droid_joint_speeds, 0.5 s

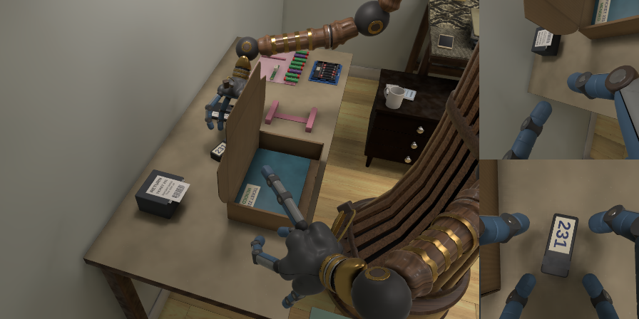R joints 15 19 -16 63 45 -68 59, 740 -115 890, 27 59 -76, 40 -79 -46, 98, tips 0 -59 179, 59 0 179, 0 59 179, -59 0 179. L joints 70 21 -33 82 71 -98 -3, 629 477 1098, 47 -71 -53, -87 -47 -14, 34, tips 0 27 179, 146 0 158, 0 -27 178, -146 0 157. Torso joints 644. Base. Camera 692 925 1776, 0 -71 -71, -100 1 -1

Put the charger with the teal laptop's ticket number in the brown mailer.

[-0.08, 0.06, -0.01, -0.12, 0.02, 0.10, 0.02, 0.49, 0.000, 0.000, 0.000, 0.000, 0.000, 0.000, 0.000, 0.000, 0.000, 0.000, 0.000, 0.000, 0.00, 0.00, 0.00, 0.00, 0.00, 0.00, 0.00, 0.82, 0.000, 0.000, 0.000, 0.000, 0.000, 0.000, 0.000, 0.000, 0.000, 0.000, 0.000, 0.000, 0.000, 0.000, 0.000, 0.000]
